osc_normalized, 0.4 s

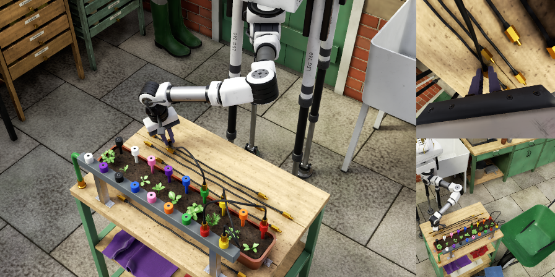R 648 -182 866, -11 17 -98, 74 -65 -19, 13. Base. Camera 1743 504 2199, -63 -30 -72, -43 90 -1

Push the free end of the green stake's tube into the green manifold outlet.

[-0.002, -0.017, 0.129, 0.007, -0.007, -0.007, 0.99, 0.000, 0.000, 0.000]
